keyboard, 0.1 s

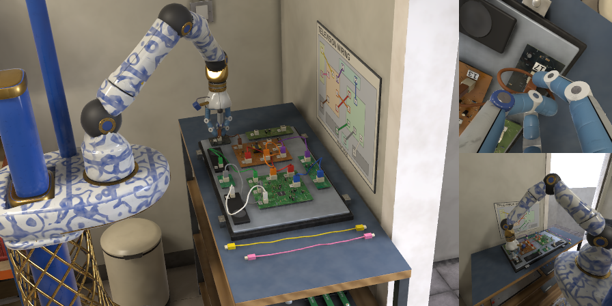R -99 990 1925, -3 99 -9, -18 9 98, 11, tips 0 18 123, 12 -2 147, -11 -2 147. Base. Camera 1053, -3 49 87, 100 6 0

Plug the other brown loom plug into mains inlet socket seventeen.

> q1 j1 x10
